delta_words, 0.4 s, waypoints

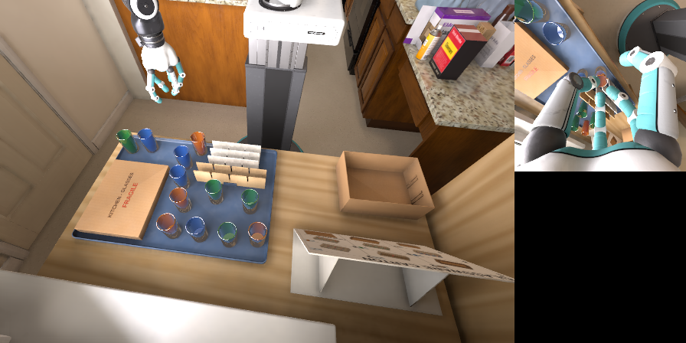R -280 493 662, 0 100 0, 99 0 -14, 18, tips 0 -14 147, 55 -18 147, 11 15 147, -11 15 147, -55 -18 147. Base. Camera 1552, 1 83 56, 100 -2 0

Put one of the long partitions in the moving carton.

R down 44 close 1t500500500i500500500m501499500r500499500l500500500 B500500500
